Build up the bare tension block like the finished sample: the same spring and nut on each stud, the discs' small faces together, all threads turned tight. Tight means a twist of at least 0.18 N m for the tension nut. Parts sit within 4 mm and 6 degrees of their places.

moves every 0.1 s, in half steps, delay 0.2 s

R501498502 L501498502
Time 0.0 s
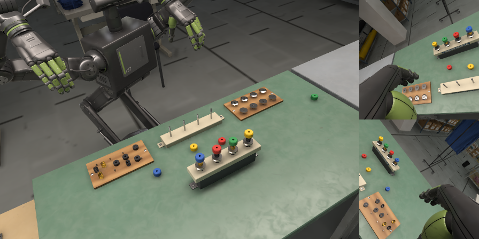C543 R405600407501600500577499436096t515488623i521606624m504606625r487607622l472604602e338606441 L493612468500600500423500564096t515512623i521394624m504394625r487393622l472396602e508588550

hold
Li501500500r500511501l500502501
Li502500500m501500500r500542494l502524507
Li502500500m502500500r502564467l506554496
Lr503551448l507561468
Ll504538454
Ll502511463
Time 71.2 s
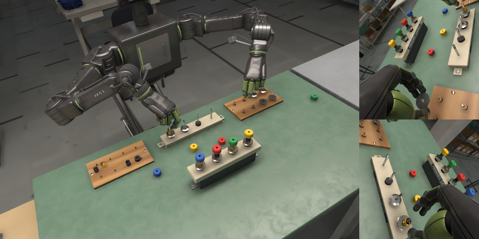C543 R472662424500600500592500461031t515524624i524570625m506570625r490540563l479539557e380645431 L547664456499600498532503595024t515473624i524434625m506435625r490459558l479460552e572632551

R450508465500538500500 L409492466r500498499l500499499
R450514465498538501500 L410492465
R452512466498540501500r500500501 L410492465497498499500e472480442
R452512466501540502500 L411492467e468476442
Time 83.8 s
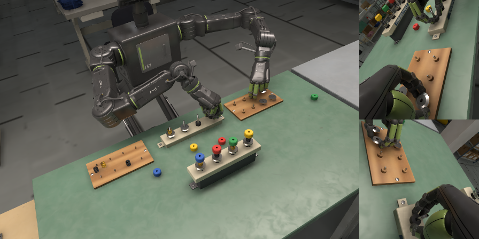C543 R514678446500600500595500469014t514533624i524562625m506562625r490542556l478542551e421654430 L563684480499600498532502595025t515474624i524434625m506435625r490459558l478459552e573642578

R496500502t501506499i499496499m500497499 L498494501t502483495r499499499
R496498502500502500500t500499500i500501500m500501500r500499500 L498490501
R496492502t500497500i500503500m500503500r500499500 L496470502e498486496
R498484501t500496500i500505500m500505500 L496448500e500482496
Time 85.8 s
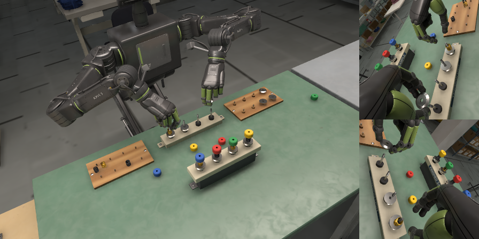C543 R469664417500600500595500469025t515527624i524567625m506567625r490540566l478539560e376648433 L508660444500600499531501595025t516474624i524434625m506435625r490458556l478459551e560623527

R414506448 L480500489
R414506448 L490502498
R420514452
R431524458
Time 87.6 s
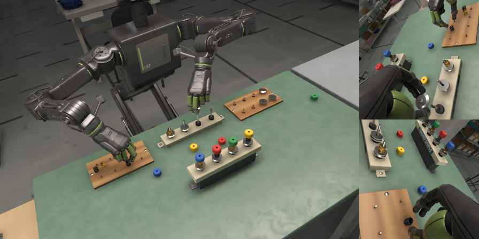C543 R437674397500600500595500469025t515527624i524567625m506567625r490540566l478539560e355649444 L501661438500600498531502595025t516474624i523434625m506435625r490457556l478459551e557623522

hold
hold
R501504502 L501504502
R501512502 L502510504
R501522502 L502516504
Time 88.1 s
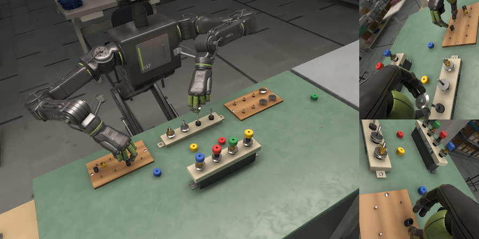C543 R437675397500600500595500469025t515527624i524567625m506567625r490540566l478539560e355649444 L501661438500600498531502595025t516474624i523434625m506435625r490457556l478459551e557623522

R501526502 L502520504
R501524502 L499520503
R501516502 L499518503
R499508503 L499516503
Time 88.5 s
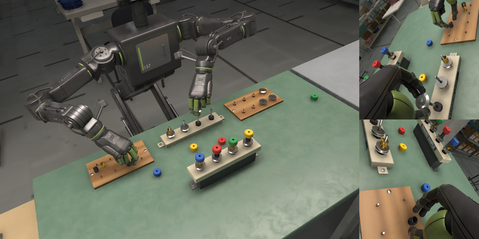C543 R437680397500600500595500469025t515527624i524567625m506567625r490540566l478539560e355650445 L501666438499600498531502595025t516474624i523434625m506435625r490457556l478459551e558625522

R499502503 L502514504
R502500504 L502510504
Rt500505500i500495500m500496500 L502506504
R501498502500502500500 L501504502
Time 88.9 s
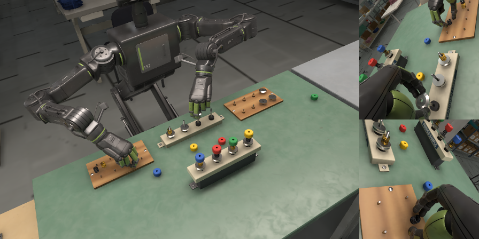C543 R437682397500600500595500469025t515527624i524567625m506567625r490540566l478539560e354650445 L501669439500600498531502595025t516474624i523434625m506435625r490457556l478459551e558627522

Rt500505500i500495500m500496500 L501502502e497494497
Rt500505500i500495500m500495500 L499500503
Rt500504500i500495500 L499498503
Rt500504500i500494500m500495500
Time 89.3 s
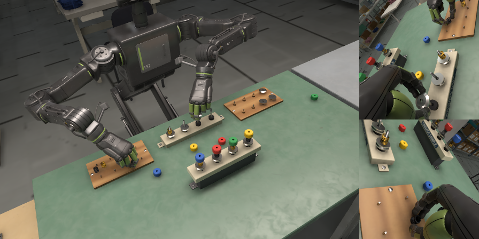C543 R437682397500600500595500469014t515532624i524561626m506562625r490540566l478539560e354650445 L501670438500600498531502595025t516474624i523434625m506435625r490457556l478459551e558627522

Rt500500499i500499500m500495500
Rm500495500
Rt501508498i499495498m500498499l500500499 L501502502
Rt501515496i499492497m500498497r500500497l501500497 L501506502
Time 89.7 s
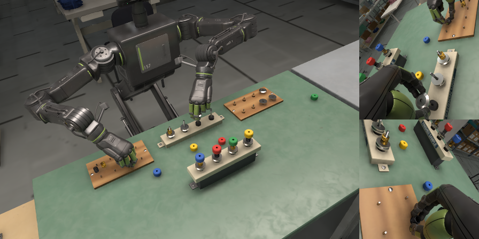C543 R437682397500600500595500469010t515532624i524558626m506557626r490540566l478539560e354650445 L501670439500600498531502595025t516474624i523434625m506435625r490457556l478459551e558627522

Ri499493498m500498498 L502512504
Rt502513496i498493498m500496498r500500497 L500516504
Ri498492498m500495498r500500497l501500498 L500520504
Ri498492497m499494497r500500497l500500498 L501520502
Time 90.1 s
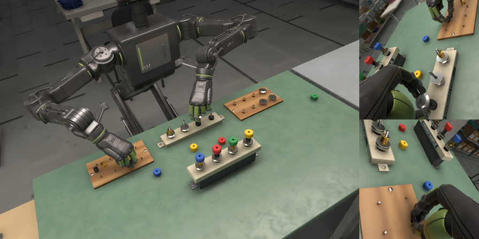C543 R437682397500600500595500469006t514536624i524558626m506558625r490540563l479539557e354650445 L501674439500600498531502595025t516474624i523434625m506435625r490457556l478459551e558628522

Rr500500497l500500498 L501522502
Rt504512496r500500497l500500498 L501520502
Rt504513496i498492497m500495498l500501498 L501514502
Ri498491497r500501497l500501498 L501510502
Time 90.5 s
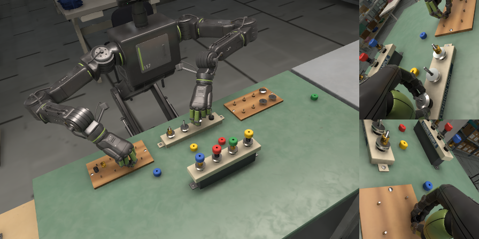C543 R437682397500600500595500469006t514536624i524557626m505557624r491540560l479539554e354650445 L501678439500600498531502595025t516474624i523434625m506435625r490457556l478459551e558631522

R502492504t503514496l500501498 L500506504
R502486504m500495498 L500504504t500487497i499507498m500507498
R501468502t503514495i498490496r499501499l500501499 Lt500496499i500502499m500502499
R503448503m500494497l500501499e508488492 Lt500501500i500499500m500499500
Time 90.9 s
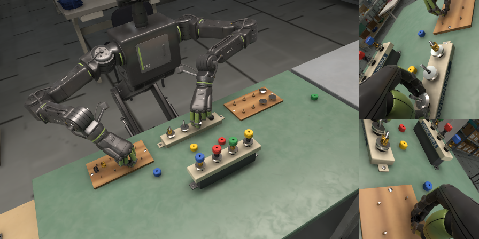C543 R437680397500600500595500469006t514537624i524558626m506558625r491541557l479541552e354650445 L501680439500600498531502595025t515474624i523434625m506435626r490457556l478459551e559632522

R514428511t504515495r499502499e521482482 L501496502t500503500i500497500m500497500
R532418523 L501494502t500505500i500495500m500495500
R554440539i498490496 L501488502t500506500i500493500m500491499r500502504l500501502
R574468555t504516494 L501480502t500504500m500493499r500501504l501502505
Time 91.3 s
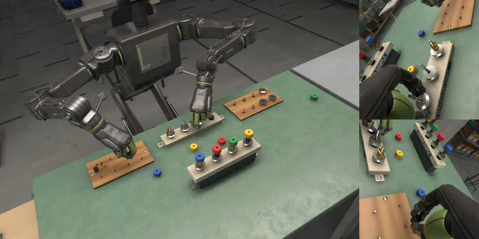C543 R440667399500600500595500469006t514536624i524557626m506557624r490542556l478542551e358647442 L501680439500600498531502595031t515477624i524431625m506432626r490457556l478459551e559632522

R584484562i497489496 L501462502t500501500i500497500m500497500r500502507l500501504
R586486561 L502442504
R586486561 L507422506r500500503l500500502e497458508
R584488562 L518416512r500500502
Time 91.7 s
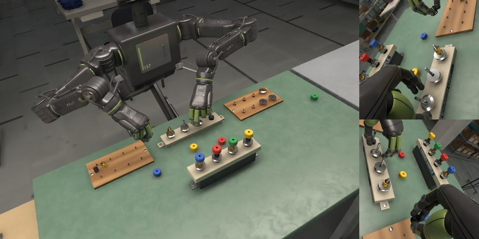C543 R457662411500600500595500469006t514537624i524558626m506557624r490543556l478542551e369648435 L501673438500600498531502595041t515481624i524426625m506425625r490460563l478460556e558629522

R586486561 L549440522r500500502
R586488561 L578476533r500500502l500500502
R580488559500498500500e573488481 L591498539r500500502
R571492552 L591508539
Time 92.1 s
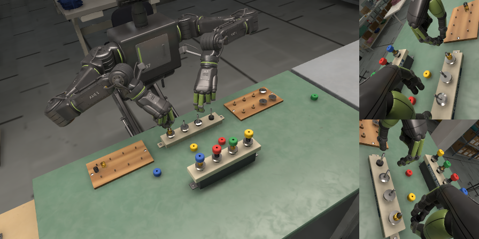C543 R475660423500600500595500468006t515537624i524558626m506557624r490543556l478542551e385647430 L511661442500600498531502595040t515481624i524426625m506426625r490460565l478460557e562624529

R551498537 L589510539l501500501
R530504524 L589510539e527520562
R515506513 L589510538e523516562
R505506507 L589510538l500501501e519518557
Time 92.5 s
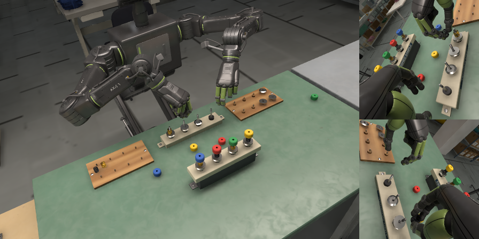C543 R487660432500600500595500469006t515537624i524558626m506557624r490543556l478542551e396646428 L531663451499600498531502595040t515481624i524426625m506426625r490460566l479460559e569629543

L589510538e516520556
L590510537e513518553
L589510538500500500500
L589512538
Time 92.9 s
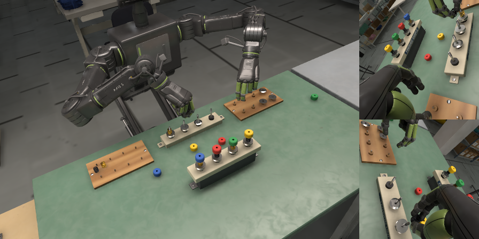C543 R488661432500600500595500469006t515537624i524558626m506557624r490543556l478542551e397646428 L550665459499600498531503595040t515481624i524426625m506426625r490460566l478461560e573633555

L581520534
L567528528
L540532517
L517530508
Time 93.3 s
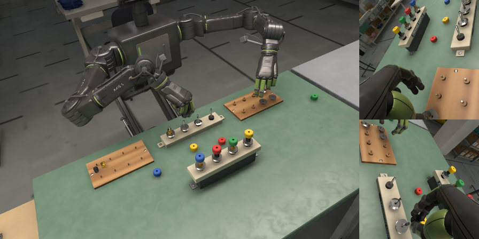C543 R488661432500600500595500469006t515537624i524558626m506557624r490543556l478542551e397647428 L568670466499600497531503595040t515481624i524426625m506426625r490460566l478461560e574637563

L504520505
L499510503
L496504502
Ri498487495
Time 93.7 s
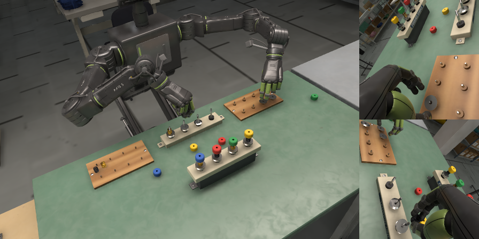C543 R488661432500600500595500469006t515537624i524558626m506557624r490543556l478542551e397647428 L571675467499600497531503595040t515481624i524426625m506426625r490460566l478461560e574639565

hold
hold
hold
L497496499
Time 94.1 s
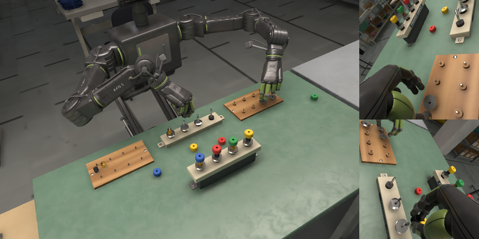C543 R488661432500600500595500469005t514537624i525557626m506557624r490543556l478542551e397647428 L570676467499600498531503595040t515481624i524426625m506426625r490460566l478461560e574639565

R496500500 L495496498
hold
hold
hold
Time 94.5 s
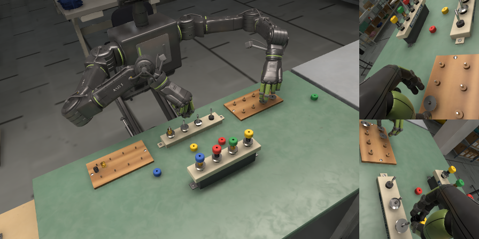C543 R488661432500600500595500469005t514537624i525557626m506557624r490543556l478542551e397647428 L570675467499600498531503595040t515481624i524426625m506426625r490460566l478461560e574639564

R496502502 L498504501
R496508502 L498512501
R496514502 L496522502
R496516500 L496526502
R496518500t505515495i496487495m500494498 L499524503e502504504
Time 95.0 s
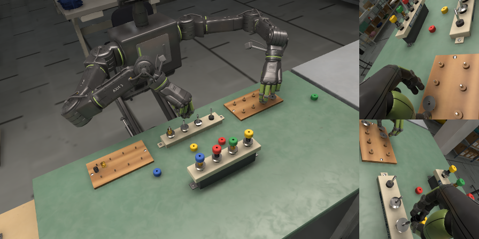C543 R487663432500600500595500469005t514537624i525557626m506557624r490543556l478542551e396648428 L570677467499600498531503595040t515481624i524426625m506426625r490460566l478461560e574640565

R496518502 L499516503e501502502
R497522503 L498508501e501502502
R499526503 L498504501e500502500
R498524501
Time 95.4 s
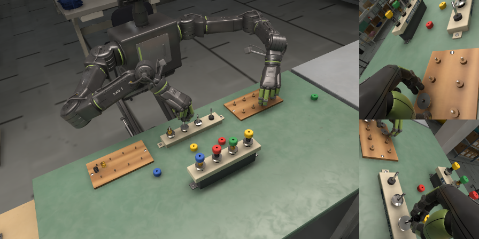C543 R487667432500600500595500469005t515536624i524557626m506557625r490543556l478542551e394650428 L570682467499600498531503595040t515481624i524426625m506426625r490460566l478461560e574641565

R498520501 Lt500495500i500504500m500505500
R496514502
R498510501 L498498501500502500500i500504500m500505500
R498504501 Lt500496500i500504500m500505500
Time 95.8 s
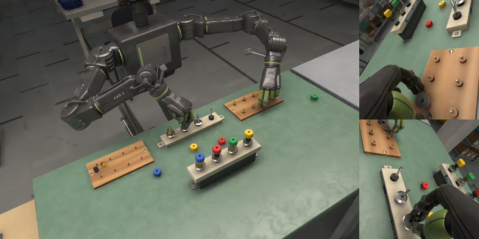C543 R487672432500600500595500469005t515536624i524557626m506557625r490543556l478542551e393653429 L570683467499600498531503595036t515478624i524428625m506428625r490460566l478461560e574641565

R498502501 Li500504500m500505500
Lt500496500i500504500m500506500
Lt500501500i500504500m500500499
Lt500494498i500502499m500503498r500500499l501500499
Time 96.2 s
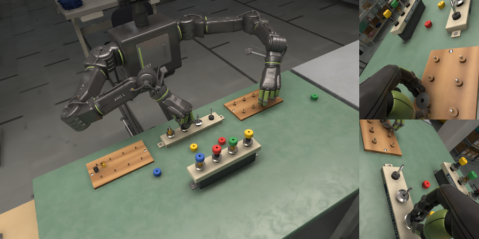C543 R487674432500600500595500469005t515536624i524557626m506557625r490543556l478542551e393653429 L570683467499600498532503595028t515475624i524432625m506433626r490460566l478461560e574641565

Lt501487497i499504499m500506497r500500497l501500497
Lt501483496i499505498m500508497
Lt501488497i499505499m500506498r500500497l501500497
Lt500495499i500503499m500503499r500500499l501500500
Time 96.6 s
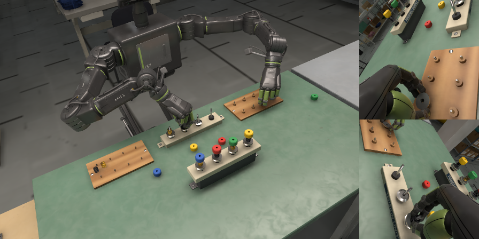C543 R487674432500600500595500469005t515536624i524557626m506557625r490543556l478542551e393653429 L570683467499600498532503595026t516474624i524433625m506434625r490460565l479461558e574641565

Lt500501500i500501500m499500500r500500502l500500502
Lt500503500i500498500m500498500r500500502l500500502
Lt500505500i500496500m500496500
Li500496500m501496500
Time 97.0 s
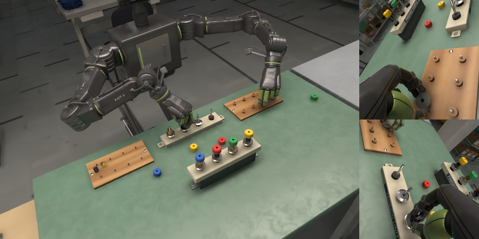C543 R487674432500600500595500469005t515536624i524557626m506557625r490543556l478542551e393653429 L570683467499600498532503595027t515475624i524432625m506433625r490460564l479461558e574641565

Lt500502500m500495500
Lt500501500i500498500m500497500r500500501l500500501
hold
L498494501
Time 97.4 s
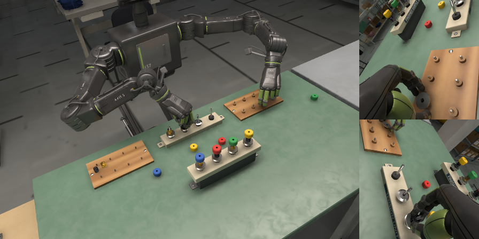C543 R487674432500600500595500469005t515536624i524557626m506557625r490543556l478542551e393653429 L570683467499600498532503595036t515479624i524428625m506428625r490460565l479461558e574641565

L498490501
L496490502
hold
hold
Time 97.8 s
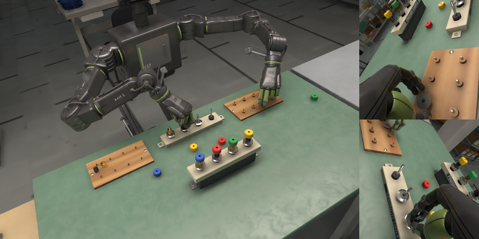C543 R487674432500600500595500469005t515536624i524557626m506557625r490543556l478542551e393653429 L570682467499600498532503595037t515479624i524427625m506427625r490460566l479461559e574641565

Lt500495500i500504500m500505500
hold
Li500504500m500505500
Lt500496500i500504500m500505500
Li500504500m500505500
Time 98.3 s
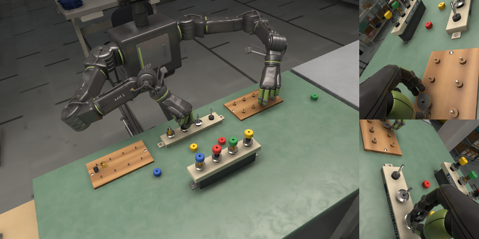C543 R487674432500600500595500469005t515536624i524557626m506557625r490543556l478542551e393653429 L570682467499600498532503595029t515475624i524430625m506431625r490460566l479461559e574641565

Lt500497500i500504500m500505500
Lt499502500i500504500m500499500
Li500505500
Lt500496499i499501500m500503499
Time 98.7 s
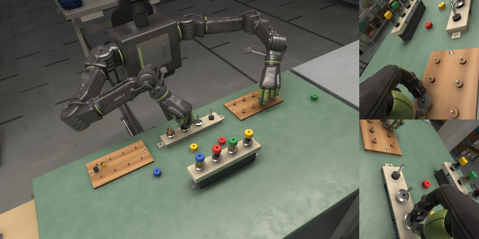C543 R487674432500600500595500469005t515536624i524557626m506557625r490543556l478542551e393653429 L570682467499600497532503595024t515473624i524435625m506435626r490460566l479461559e574641565

Lt501491498i499502499m500506498r500500498l500499499
Lr500500497l501500498
Ri496486494m500496498 Lt500494499i499503499m500504499l501500497
Lt500496500m500504499r500500497l501500497
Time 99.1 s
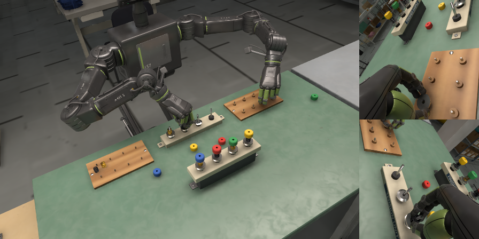C543 R487674432500600500595500469005t515536624i524557626m506557625r490543556l478542551e393653429 L570681467499600497532503595018t516469623i523437625m506436625r490460564l479461558e574641565

Lt500496499m500505498r500500497
Lt500494498l500499498
Lt500494498
Lt500498500i500498500m500502499r500499500l500500501
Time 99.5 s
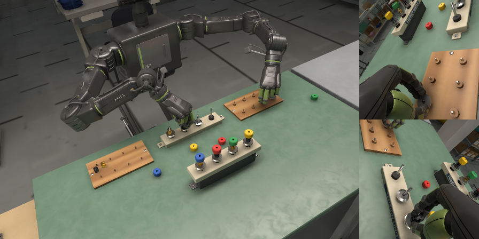C543 R487674432500600500595500469006t515536624i523557626m506557625r490543556l478542551e393653429 L570681467499600497532503595016t516468623i523438625m506436625r490460561l479461555e574641565

Lt500506501i501493501m500496500r500500503l500501502
Lt499512501i501489501m500492500r500500504l500502503
Lt499513501i501490501m500491500r500500504l500501503
Lt499511501r500500502
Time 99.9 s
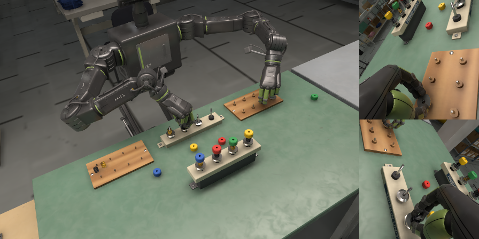C543 R487674432500600500595500469006t515536624i523557626m506557625r490543556l478542551e393653429 L570682467499600498532503595024t515471624i524432625m506432625r490460563l479461557e574641565

Lt500504500i500498500r500500502
Rt503516494i498486494 Lt500501500l500499501
Lt500499500
L498500501
